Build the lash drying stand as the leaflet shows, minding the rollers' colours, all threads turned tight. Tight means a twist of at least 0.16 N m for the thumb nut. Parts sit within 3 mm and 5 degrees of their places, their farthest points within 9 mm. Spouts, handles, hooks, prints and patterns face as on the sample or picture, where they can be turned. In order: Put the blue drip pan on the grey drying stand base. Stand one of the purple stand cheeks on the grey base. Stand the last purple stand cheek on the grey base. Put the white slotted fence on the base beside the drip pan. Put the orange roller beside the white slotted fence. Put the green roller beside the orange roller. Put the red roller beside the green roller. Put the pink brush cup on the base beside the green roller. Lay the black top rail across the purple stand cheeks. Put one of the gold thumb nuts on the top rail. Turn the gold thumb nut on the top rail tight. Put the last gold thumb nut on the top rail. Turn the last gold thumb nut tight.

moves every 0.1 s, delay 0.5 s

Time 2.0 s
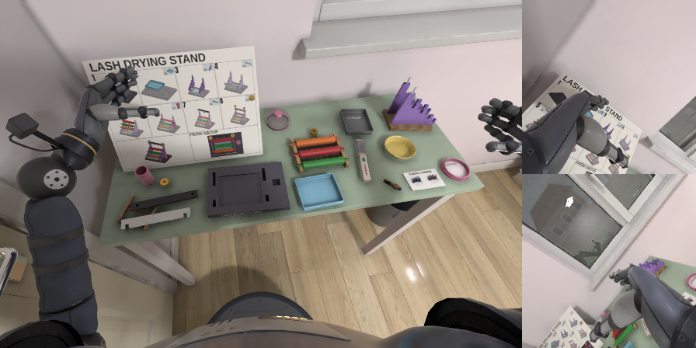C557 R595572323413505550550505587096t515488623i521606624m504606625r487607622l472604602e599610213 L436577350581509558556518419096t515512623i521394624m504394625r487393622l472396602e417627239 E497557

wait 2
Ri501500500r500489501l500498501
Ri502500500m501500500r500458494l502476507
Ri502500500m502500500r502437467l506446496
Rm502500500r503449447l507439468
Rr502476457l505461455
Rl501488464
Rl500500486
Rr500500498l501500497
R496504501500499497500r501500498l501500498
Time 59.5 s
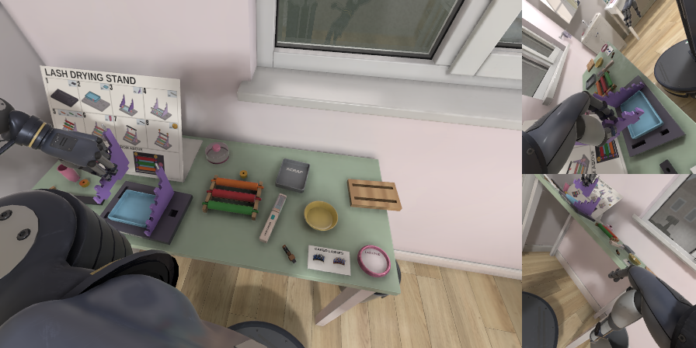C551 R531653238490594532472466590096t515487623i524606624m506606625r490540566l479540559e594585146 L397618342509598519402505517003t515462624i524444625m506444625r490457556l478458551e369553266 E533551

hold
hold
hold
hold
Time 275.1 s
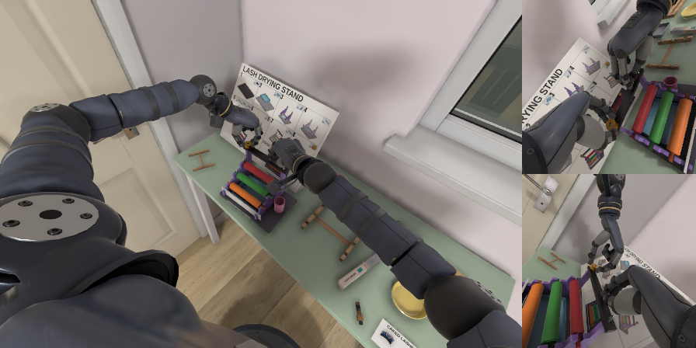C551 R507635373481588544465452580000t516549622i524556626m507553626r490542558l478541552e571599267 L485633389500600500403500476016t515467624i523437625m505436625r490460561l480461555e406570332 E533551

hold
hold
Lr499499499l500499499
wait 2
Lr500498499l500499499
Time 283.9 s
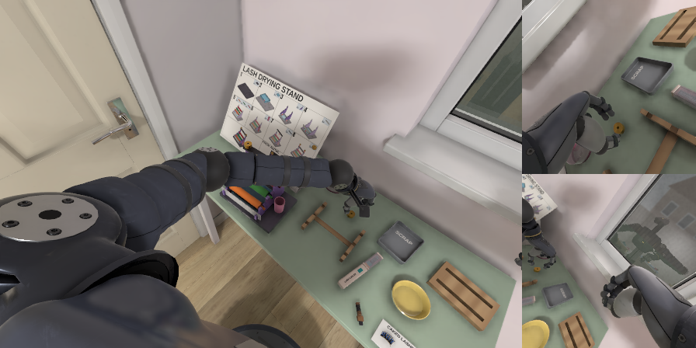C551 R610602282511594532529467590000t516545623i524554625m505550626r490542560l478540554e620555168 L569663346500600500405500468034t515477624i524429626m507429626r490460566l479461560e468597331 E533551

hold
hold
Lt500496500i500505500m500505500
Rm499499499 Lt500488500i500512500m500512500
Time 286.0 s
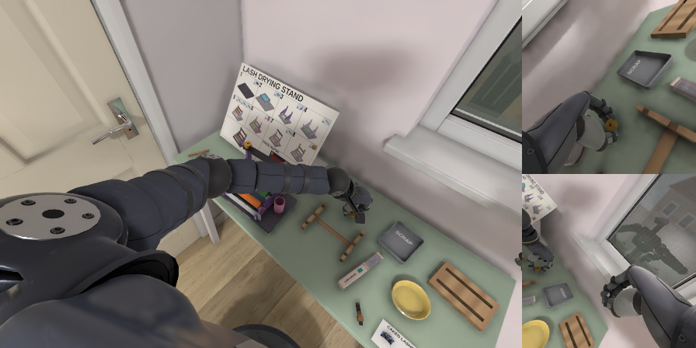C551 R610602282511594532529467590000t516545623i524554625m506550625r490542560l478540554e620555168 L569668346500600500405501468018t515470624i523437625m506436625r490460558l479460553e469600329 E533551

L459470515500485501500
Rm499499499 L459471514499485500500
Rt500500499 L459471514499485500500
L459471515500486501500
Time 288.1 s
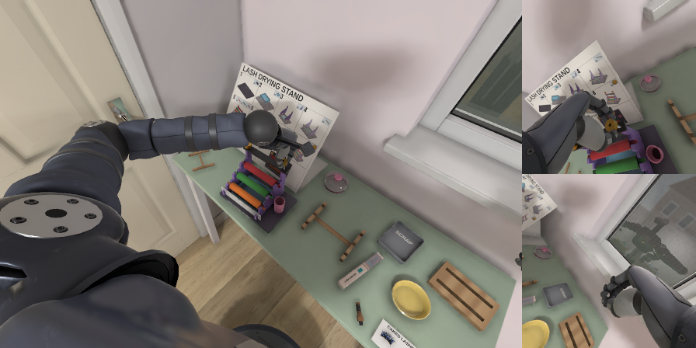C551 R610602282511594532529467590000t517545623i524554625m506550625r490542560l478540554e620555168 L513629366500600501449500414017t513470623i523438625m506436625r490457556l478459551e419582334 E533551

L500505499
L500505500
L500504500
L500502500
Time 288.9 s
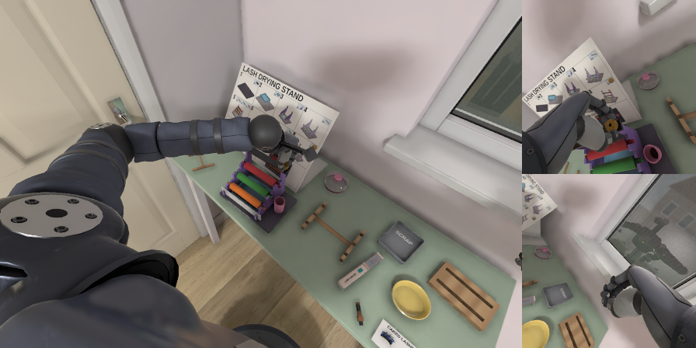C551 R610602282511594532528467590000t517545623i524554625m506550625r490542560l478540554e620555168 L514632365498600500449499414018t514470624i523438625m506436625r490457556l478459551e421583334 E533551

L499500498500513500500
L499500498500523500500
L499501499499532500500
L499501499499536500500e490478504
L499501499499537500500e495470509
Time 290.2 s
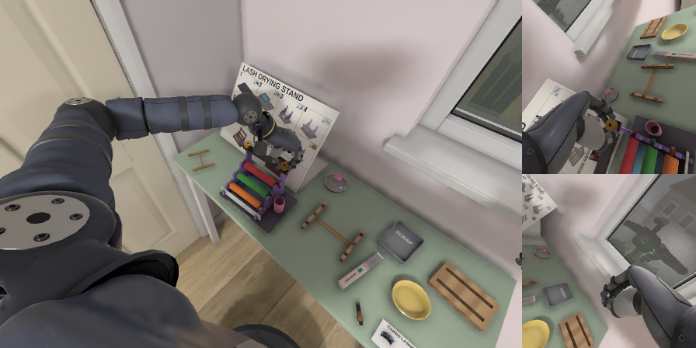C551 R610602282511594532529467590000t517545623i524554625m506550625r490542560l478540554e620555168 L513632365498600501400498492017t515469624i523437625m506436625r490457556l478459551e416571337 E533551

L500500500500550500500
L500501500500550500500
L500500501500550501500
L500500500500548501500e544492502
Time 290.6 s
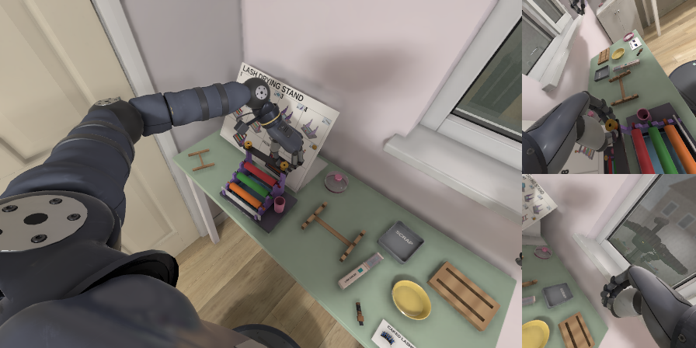C551 R610602282511594532529467590000t517545623i524554625m506550625r490542560l478540554e620555167 L513632365498600500416498555018t514470624i523437625m506437625r490457556l478459551e427574340 E533551

L500500500500542501500
L500500500500531501500t501490497m501504499
L499500500500516501500
L499500500
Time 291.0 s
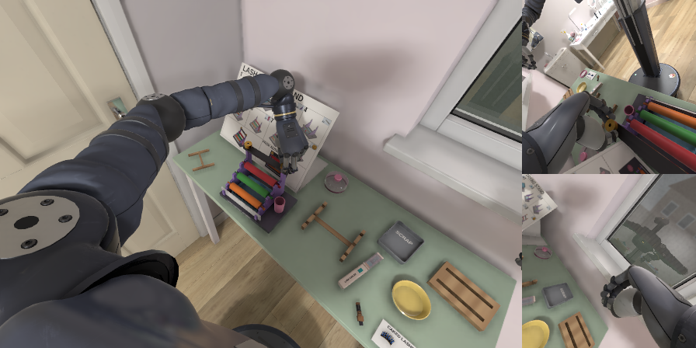C551 R610602282511594532529467590000t517545623i524554625m506550625r490542560l478540554e620555167 L513633365499600501477499597017t513470624i523438625m506437625r490457556l478459551e447574344 E533551

hold
hold
hold
L500499500501498500500t501492498i500503499
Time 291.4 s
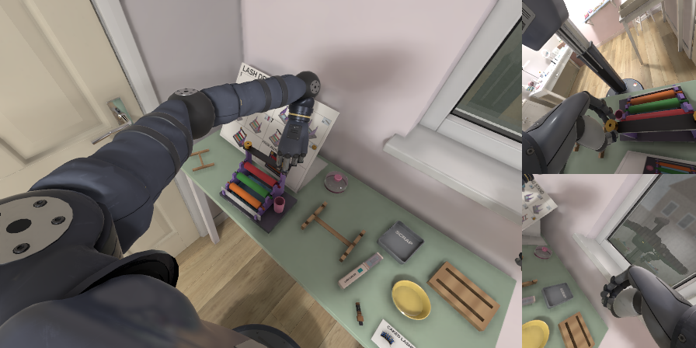C551 R610602282511594532529467590000t517545623i524554625m506550625r490542560l478540554e620555167 L513632365499600500531500595018t514470624i523438625m506437625r490457556l478459551e462571344 E533551

L500498500501494500500t500497500i500501500m500501500
L500498500500484500500t500501500i500499500m500499500
L500497500500472500500t500502500i500498500m500498500e481501502
L499497500501461500500t500503500i500497500m500497500
L499497500501454499500t500503500i500497500m500497500
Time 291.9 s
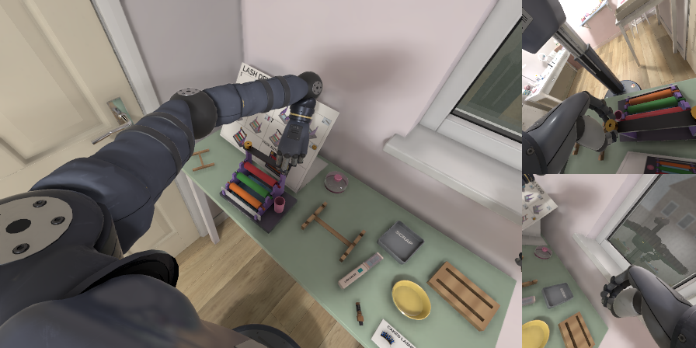C551 R610602282511594532529467590000t517545623i524554625m506550625r490542560l478540554e620555168 L513632365498600500532500595018t514470624i523438625m507436625r490457556l478459551e463571344 E533551

L499499500501451499500i500497500m500497500r500500501l500500501e452504497
L499500500501450499500t501502500r500502504l500501504
L499500500501450499500i500498500r500501503l501503504
L500499500501450499500r500502506l501501504
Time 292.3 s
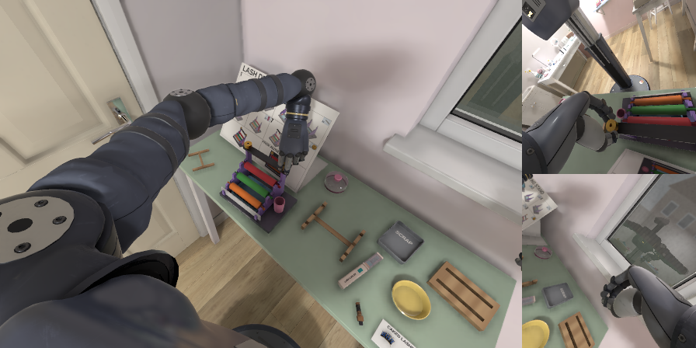C551 R610602282511594532529467590000t517545623i524554625m506550625r490542560l478540554e620555168 L513632365498600500508500600021t513472624i524436625m507435626r490457556l478459551e458572345 E533551

L500500500501451499500r500501505e458493489
L500500499501453499500t501500500r500500504l500500502
L500500499501456499500r500500502l500500502
L500500499501460499500r500500502
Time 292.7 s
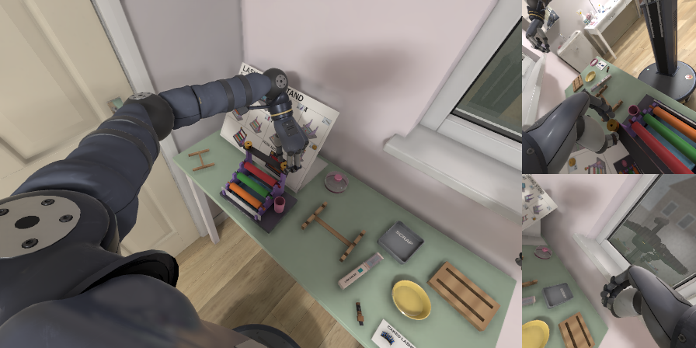C551 R610602282511594532528467590000t517545623i524554625m506550625r490542560l478540554e620555167 L513631365497600501440498580027t514474624i524433625m507431626r490458557l478459552e439573343 E533551

L500500499501462499500l500500502e487508491
L501500499501461500500r500500502e493523489
L501500500501459500500e501532489
L500500500501456500500l501500501e509531492
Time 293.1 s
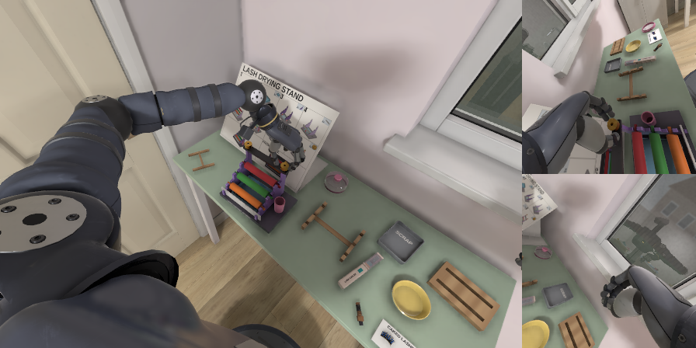C551 R610602282511594532528467590000t517545623i524554625m506550625r490542560l478540554e620555168 L513631365497600500402497519029t514475624i524431625m507431626r490459563l478460556e421571339 E533551

L500500501501453500500
L501501501501453500500
L500503500501457500500
L500503500501472501500
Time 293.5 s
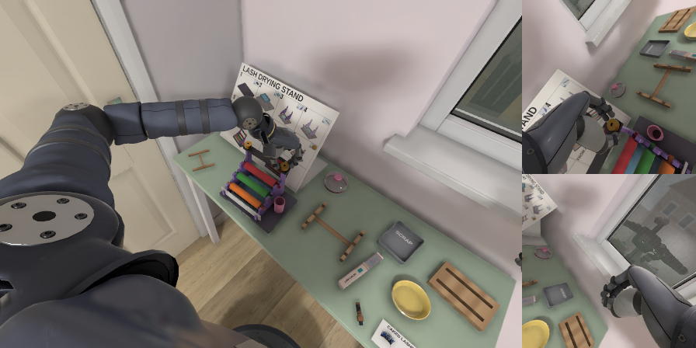C551 R610602282511594532529467590000t517545623i524554625m506550625r490542560l478540554e620555168 L513631365498600500408498460029t515475624i524431625m507431626r490459565l478461558e415575335 E533551

L500502500501488501500
L499501500500497501500
hold
Lt500498500i500502500m500504499
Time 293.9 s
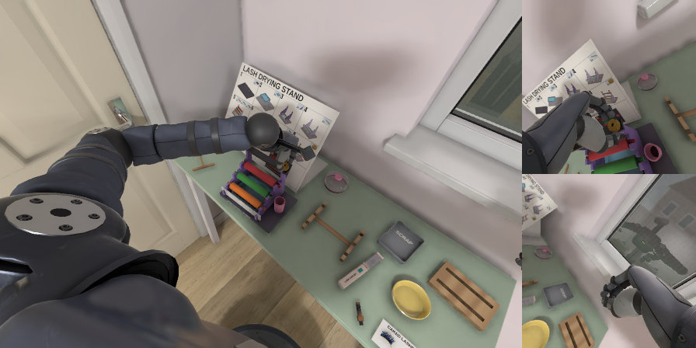C551 R610602282511594532528467590000t517545623i524554625m506550625r490542560l478540554e620555168 L513631365499600500454499411029t515475624i524431625m507431626r490459566l479461559e422586333 E533551

L500500500500501500500t500490500i500510500m500506499
hold
L500500500500502500500t500496500i500505500m500505500
L500501500500505500500t500499499m499500500
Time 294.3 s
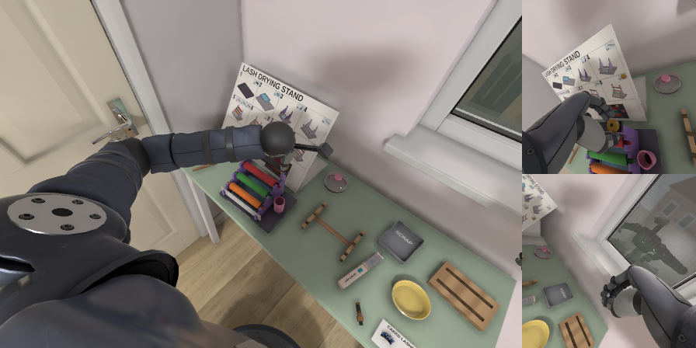C551 R610602282511594532528467590000t517545623i524554625m506550625r490542560l478540554e620555168 L513632365498600501478501402029t515475624i524431625m507431626r490459566l479461559e428591333 E533551

L500501500499516500500t501494498i499505498m499502499r500500499
L499501499499529501500t501489497i499506498m500503499r500500497l500500497
L499500500499540501500t501487497i499507498m500504499
L499500500499548500500m500504498r500500497e475472502
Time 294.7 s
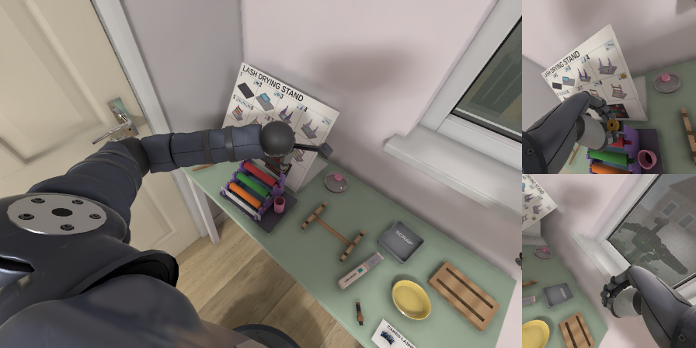C551 R610602282511594532529467590000t517545623i524554625m506550625r490542560l478540554e620555168 L513632365498600501477501403019t515470625i524437626m507436625r490459566l479461559e427590333 E533551

L499500500499548499500i498508498r500500497l501499498e481466506
L499500500499542500500r500500497l501499498e492465510
L499500501499538500500t501490497m500505498r500500497l501499498e501474510
L499500501499537500500r500500497l500500498
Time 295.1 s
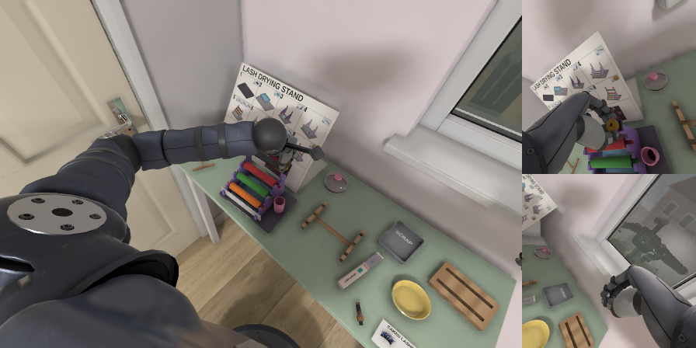C551 R610602282511594532529467590000t517545623i524554625m506550625r490542560l478540554e620555168 L513632365497600501454499411018t515470624i524437626m506437625r490459565l479461559e422587333 E533551

L499500501499538500500
L500500500499539500500t501489497r500499497l500500498
L500500500499544500500
L500500500499549500500
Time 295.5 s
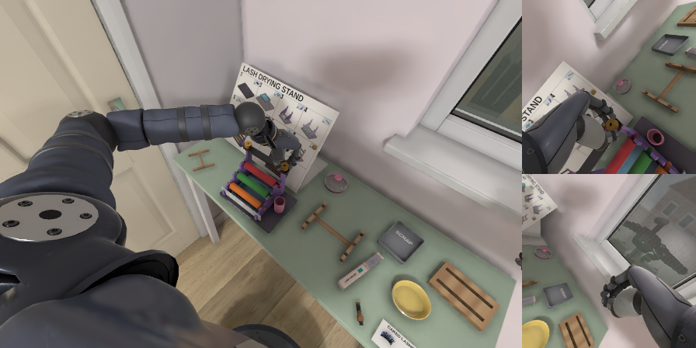C551 R610602282511594532528466590000t517545623i524554625m506550625r490542560l478540554e620555167 L513632365497600501408498460017t515469624i524437626m506436625r490459561l479460555e416574335 E533551

L501500500499553500500t501490497i499507498m500504499r499499499l500499499e546502513
L501500500499554500500t501491498m500503499
L500500500499555501500t501490497m500504499l500499499
L500500500499555501500t501489497i499508498r500499499
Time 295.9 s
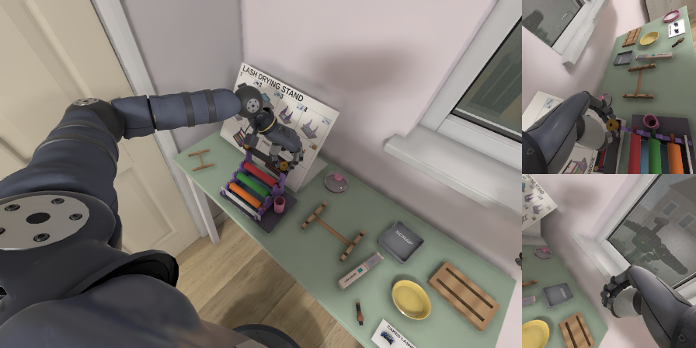C551 R610602282511594532528467590000t517545623i524554625m506550625r490542560l478540554e620555168 L513632365497600501401497516017t515469624i524437626m506437625r490459558l479460553e420572338 E533551

L500500500500551501500t501488497
L500500500500544501500e539491501
L500499500500528501500
hold
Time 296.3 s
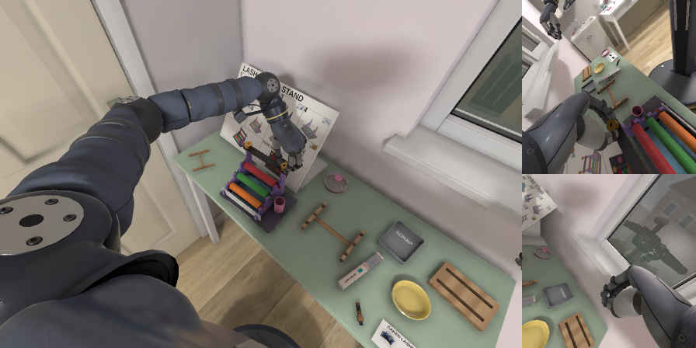C551 R610602282511594532529466590000t517545623i524554625m506550625r490542560l478540554e620555167 L513632365499600501441499580017t515469624i524437626m506437625r490458557l478459552e439574343 E533551

L499500500
hold
Lt501490498i499506498
L500500500500499500500t500496499i499503499m500501499
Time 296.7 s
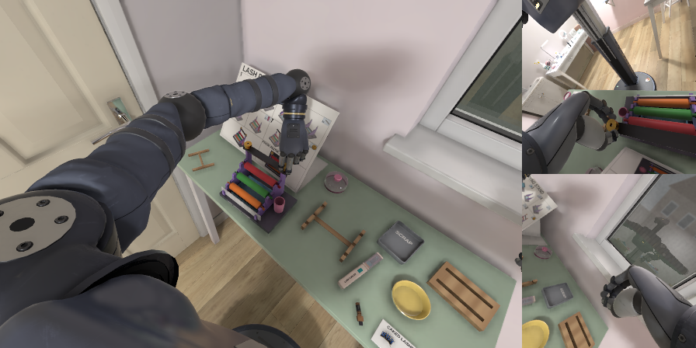C551 R610602282511594532529467590000t517545623i524554625m506550625r490542560l478540554e620555168 L513632365499600500512500599017t514470624i524438626m506437625r490457556l478458551e459572345 E533551

L500500500500496500500t500501500i500499500m500499500
L499500500501486500500t500502500i500498500m500498500
L499499500501475500500t500503500i500497500m500497500
L499498500501464500500t500504500i500496500m500496500
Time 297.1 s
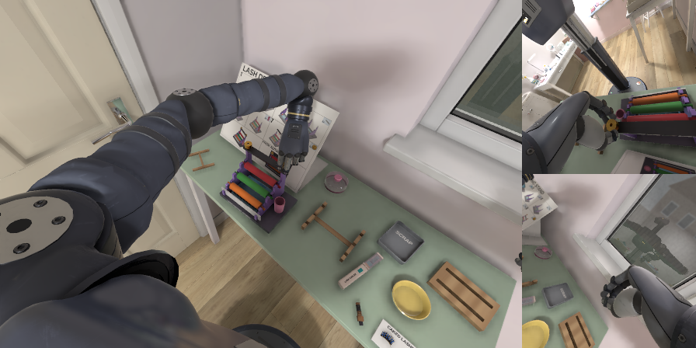C551 R610602282511594532528467590000t517545623i524554625m506550625r490542560l478540554e620555167 L513632365498600500521500598017t514469624i524438626m506437625r490457556l478458551e462571345 E533551

L499498500501456499500t501504500i500494500m500495500r500500503l500501503e457503499
L499498500501452499500i499496499m500498500r500501504
L499499499501451499500r500502507l501502506
L500499499501451499500t500500499l500501503
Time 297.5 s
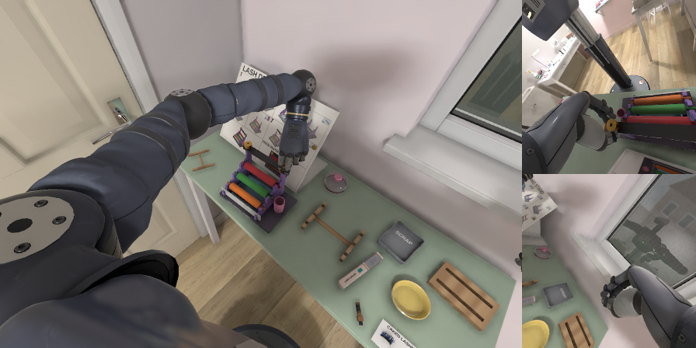C551 R610602282511594532529467590000t517545623i524554625m506550625r490542560l478540554e620555168 L513632365498600501511500599020t514471625i524436626m506435625r490457556l478458551e459572345 E533551

L500499500501452499500i500501500r500500503l500500503e455496489
L500500500501453499500r500500502l500500502
L500500499501455499500r500500502
L500500499501458499500
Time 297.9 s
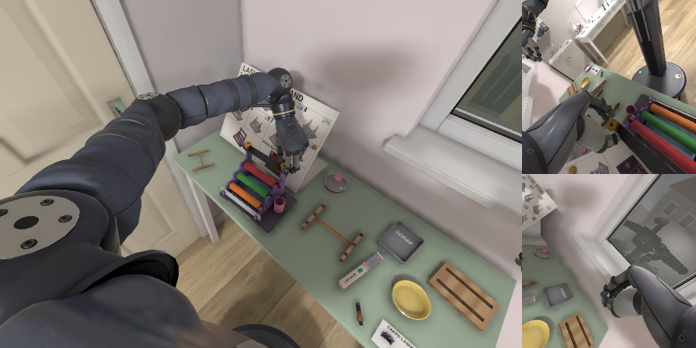C551 R610602282511594532528467590000t517545623i524554625m506550625r490542560l478540554e620555167 L513631365497600501451498587030t515476625i524431626m506430625r490458558l478459553e442574344 E533551

L500500499501460499500r500500502l501500501
L501500499501462499500e488509491
L501500499500461499500e495525489
L500500500500458500500t500500501l500501501e503534488
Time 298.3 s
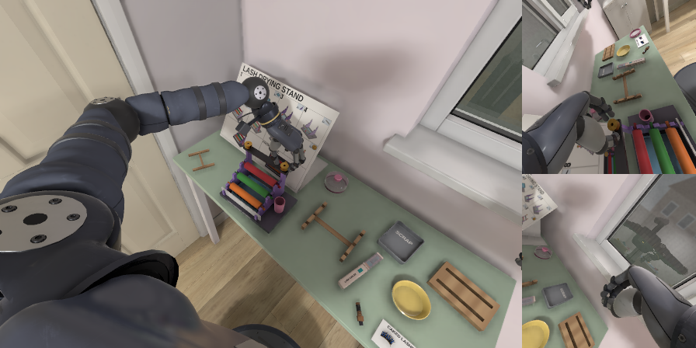C551 R610602282511594532528466590000t517545623i524554625m506550625r490542560l478540554e620555168 L513631366497600501405497532029t515475624i524431625m506431625r490459564l478460557e424573340 E533551

L500500501501455500500
L500500501502453500500
L501501500502453500500
L501503500501456500500
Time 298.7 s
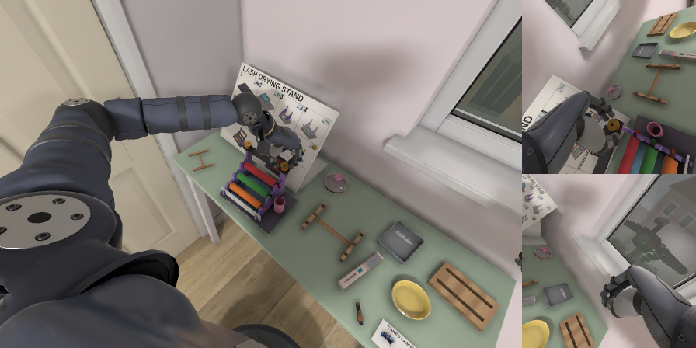C551 R610602282511594532528467590000t517545623i524554625m506550625r490542560l478540554e620555168 L513631365498600501404498472029t515475624i524431625m506431625r490459566l479460559e415573336 E533551

L500504500500470501500
L499502500500487501500
hold
hold
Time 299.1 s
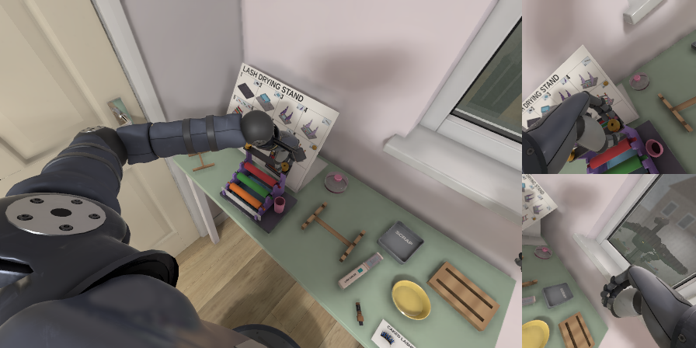C551 R610602282511594532528467590000t517545623i524554625m506550625r490542560l478540554e620555168 L513631365498600500442499419029t515476625i524432625m506431625r490459566l479461560e419585333 E533551

L500500500500501501500t500497500i500501500m500501500
L501500500500502501500t500494500i500510500m500509500
L501500500500503500500t500494500m500510500
L500500500500506500500t500494500i500505500m500505500
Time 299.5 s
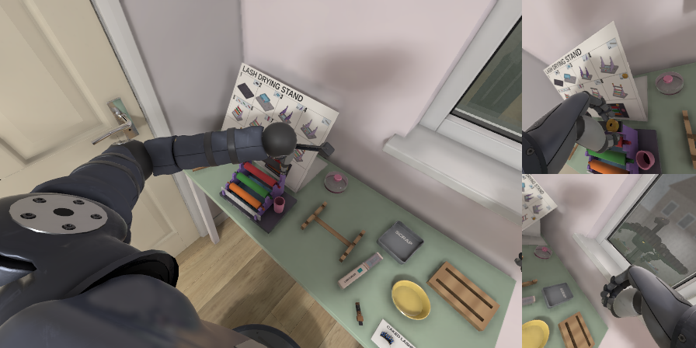C551 R610602282511594532529467590000t517545623i524554625m506550625r490542560l478540554e620555168 L513632365499600501483500401029t515476625i524432625m506431625r490459566l479461560e428592332 E533551

L499500500499518500500t500498499m500500499
L499501499499532500500t501493498i499503499m500501499r500500499l500500499
L499501499499542500500t501489497i499506498m500504498r500500497l501500497
L499500500499548500500t501488496i499508497m500505498
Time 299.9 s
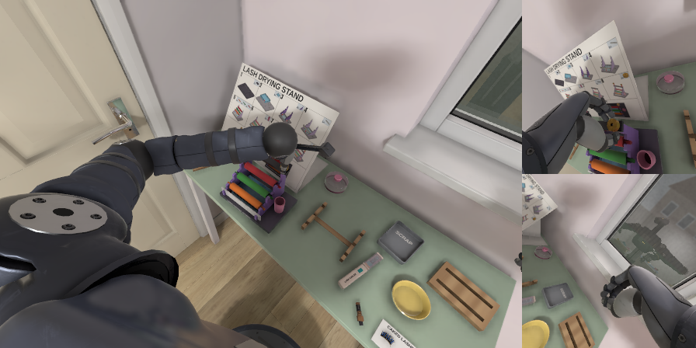C551 R610602282511594532529467590000t517545623i524554625m506550625r490542560l478540554e620555168 L513632365498600501482500402024t515473625i524434625m506433625r490459566l479461560e429592333 E533551

L499500500499546500500t500489497m500506498r500500497l501499497e481469506
L499500500499541500500r500500497l501499497e491465511
L499500500499538500500r500500497e499471511
L499500501499538500500i498507498r500500497l500500498
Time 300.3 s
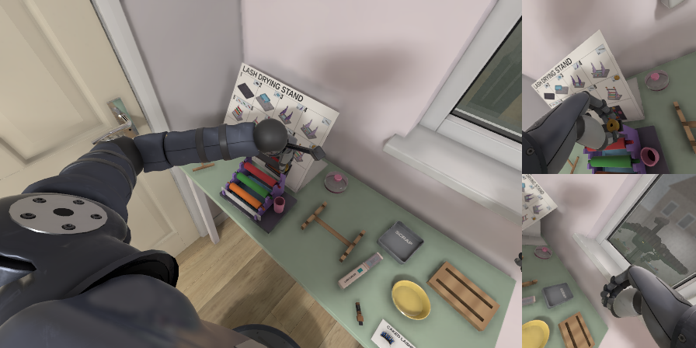C551 R610602282511594532528467590000t517545623i524554625m506550625r490542560l478540554e620555168 L513632365498600501456500410019t515471625i524437626m506437625r490459566l479461560e423589332 E533551

L499500501499538500500r500500497l500500498
L499500500499540500500
L500500500499545500500t501489497r500499497l500499498
L500500500499549500500e536504512
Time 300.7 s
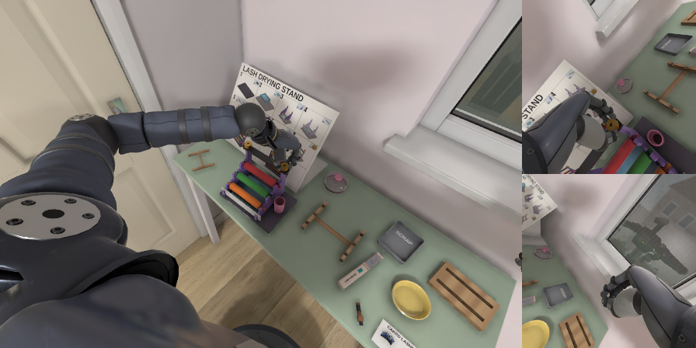C551 R610602282511594532529467590000t517545623i524554625m506550625r490542560l478540554e620555167 L513632365497600501409498458017t515470624i524438625m506437625r490459562l479460556e415576335 E533551

L500500500499552500500
L500500500499554501500
L501500499499555501500r499499499l500499499
L500499499499554501500e554493507
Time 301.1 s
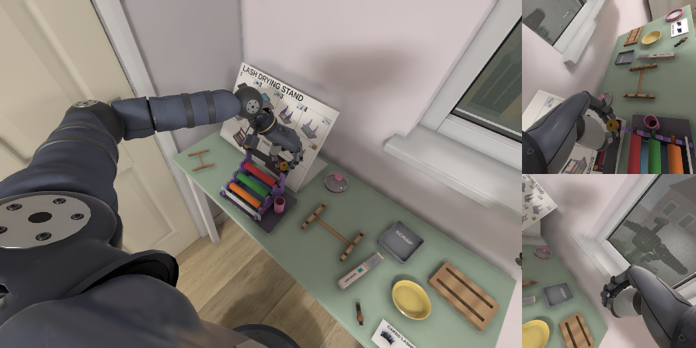C551 R610602282511594532528466590000t517545623i524554625m506550625r490542560l478540554e620555168 L513632365497600501401497514017t515470624i524438625m506438625r490460559l479460553e420573338 E533551

L500499500499549501500
L500499500500541501500
L499499500500524501500
hold
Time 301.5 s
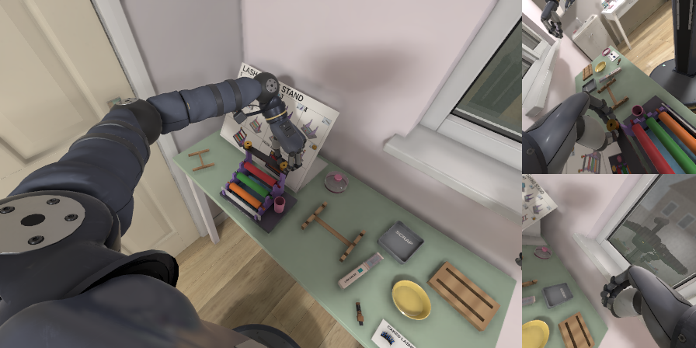C551 R610602282511594532529467590000t517545623i524554625m506550625r490542560l478540554e620555167 L513632365498600501439498580017t515470624i524438625m506438625r490459557l479459552e439575343 E533551

L499500500501502500500
hold
hold
L500500500500498500500t500492498i499505499m500503499r500499500
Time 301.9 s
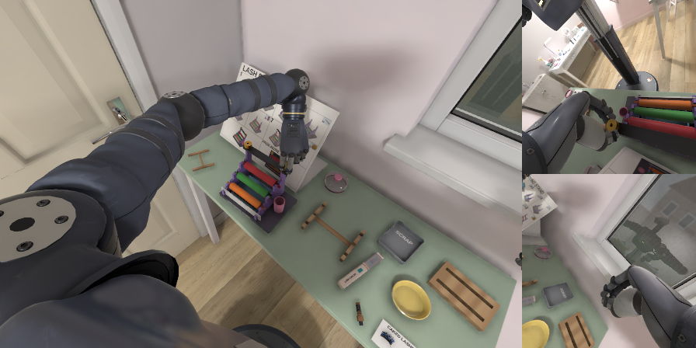C551 R610602282511594532529467590000t517545623i524554625m506550625r490542560l478540554e620555167 L513632365498600500508500600017t515470624i524438625m506438625r490458556l478458551e458573345 E533551

L500500500500494500500t500497500i500502500m500501500
L499499500500483500500t500501500i500499500m500499500r500501500
L499498500501472500500t500502500i500498500m500498500r500501500e476501501
L499498500501462500500t501503500i500496500m500497500
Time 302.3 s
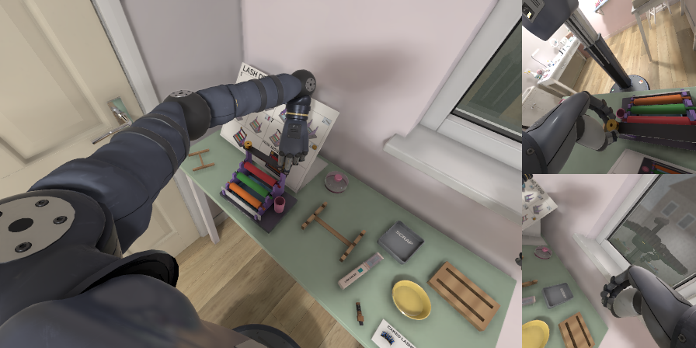C551 R610602282511594532528467590000t517545623i524554625m506550625r490542560l478540554e620555167 L513632365498600501516500599017t515470624i524438625m506438625r490458556l478458551e460572344 E533551

L499498500501456499500t501504500i500496500m500496500
L499498500501453499500
L500499500501452499500t500501500i500498500m500497500r500501502l500501501e451500492
L500500499501453499500r500501506l501502505
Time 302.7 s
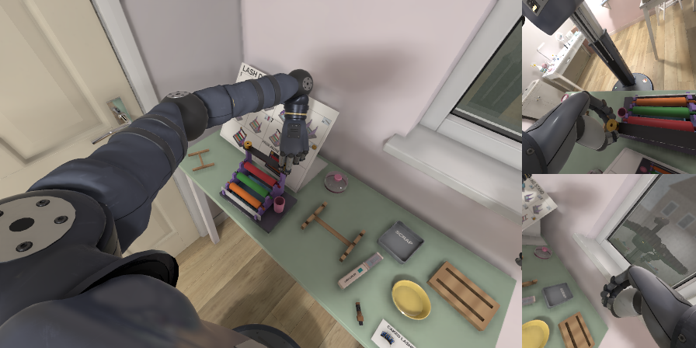C551 R610602282511594532529467590000t517545623i524554625m506550625r490542560l478540554e620555168 L513632365498600501503500600019t514471625i524437626m506437625r490458556l478458551e457573345 E533551

L499500499501453499500l500501504
L500500500501454499500l500501503
L500500500501456499500r500500502l501502503
L500500499501459499500r500500502
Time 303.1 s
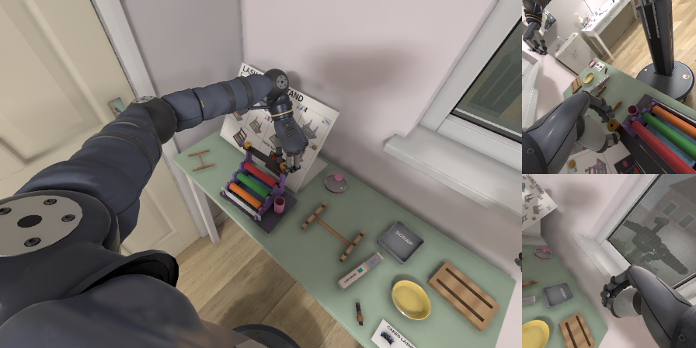C551 R610602282511594532529467590000t517545623i524554625m506550625r490542560l478540554e620555167 L513632365497600501443498582027t515475625i524433626m506433625r490458556l478458551e440575343 E533551

L500500498500461499500r500500502l501501502
L501500498500461499500r500500502l500500501e491513491
L501500500501459499500r500500502e498527489
L500500501501457500500l500499501
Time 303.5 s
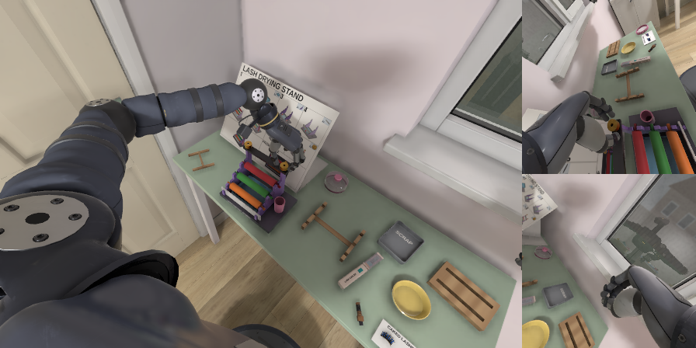C551 R610602282511594532528467590000t517545623i524554625m506550625r490542560l478540554e620555168 L513631365497600501403497525029t515475625i524432626m506431625r490459562l478460555e422573339 E533551

L500499501501454500500
L501500501501453500500l500499501
L501503500501455500500
L500504500501461501500
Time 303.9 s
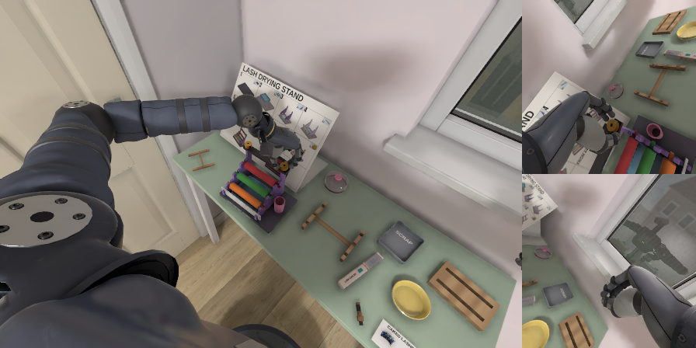C551 R610602282511594532529467590000t517545623i524554625m506550625r490542560l478540554e620555168 L513631365498600500406498466029t515475625i524432626m506431625r490460564l479462558e415574335 E533551

L499502500501477501500
L499501500500492501500
hold
hold
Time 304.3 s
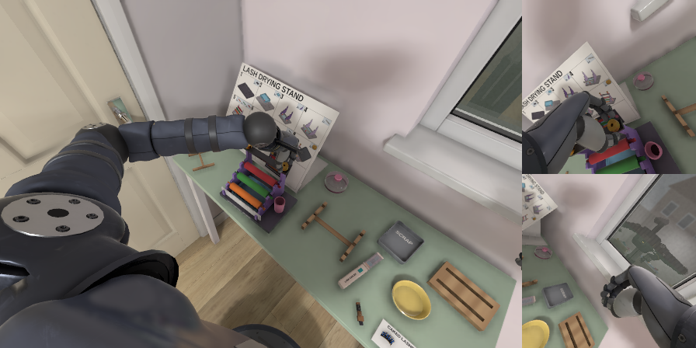C551 R610602282511594532529467590000t517545623i524554625m506550625r490542560l478540554e620555168 L513631365499600500448499415029t515475625i524432626m506431625r490460566l479461559e420584334 E533551

Lt500494500i500507500m500505500
L500501500500501500500m500511500
L500500500500503500500t500494500i500507500m500505500
L500500500500506501500t500499499i500503499
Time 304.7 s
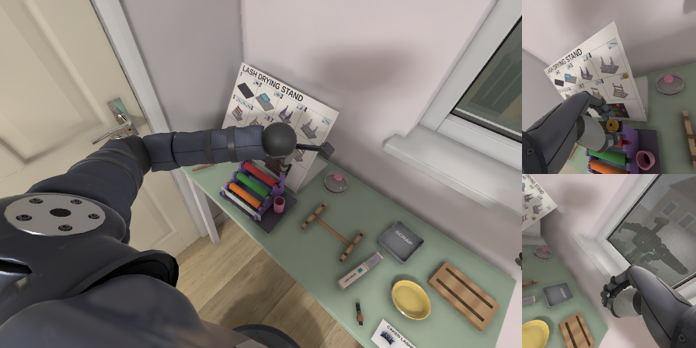C551 R610602282511594532529467590000t517545623i524554625m506550625r490542560l478540554e620555168 L513632365499600501483501402029t515475625i524432626m506431625r490460566l478461559e428590334 E533551

L500500500500518500500t500494498i499504498m500501498
L499500500499532500500t500490497i499506498m500504498r500500497l501500498
L499500500499542500500t501487496i499507498m500505498
L499500500499548500500t501488497r500500497l501500497
